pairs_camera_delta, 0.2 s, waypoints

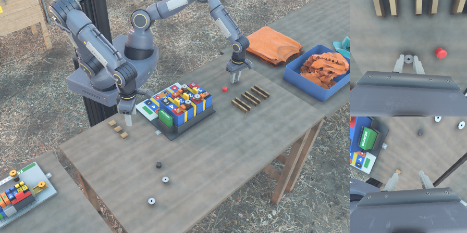R -177 4 1378, 1 69 72, -17 71 -68, 57. L 321 -200 1841, 0 69 72, -83 40 -38, 24. Base. Camera 1213, 0 -69 -72

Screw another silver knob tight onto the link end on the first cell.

R: position x=+0 y=+0 z=+0 rotation rx=+0.1 ry=-0.5 rz=-0.2 | L: position x=+0 y=+1 z=+0 rotation rx=-0.2 ry=+0.3 rz=+0.0 grip=-23 | base forward=+0 left=+0 turn_left=+0.0
